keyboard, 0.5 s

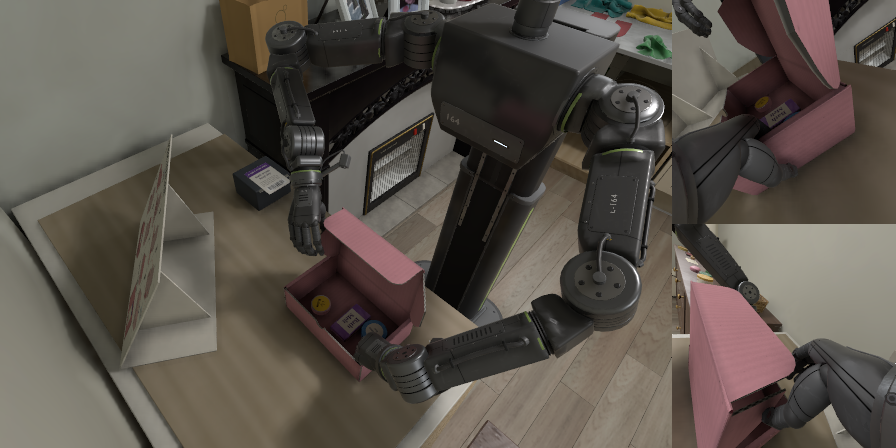R -18 627 530, 25 94 -22, -20 -17 -97, 46, tips 12 6 104, 18 65 105, 3 65 105, -10 66 102, -23 68 92. L 103 795 366, 15 98 14, 68 0 -73, 5, tips 12 -29 105, 17 -47 105, 4 -48 105, -11 -47 103, -24 -47 92. Base. Camera 824, 1 73 68, 100 -2 0

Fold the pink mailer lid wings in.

R> a29 r1 w35 i7 e15 l1 z2 thumb 1 2 0 index 0 2 0 middle 0 2 0 ring 0 1 0 little 0 1 0 L> d2 r84 s2 z9 thumb 0 11 1 index 0 -8 1 middle 0 -7 0 ring 0 -7 0 little 0 -7 0
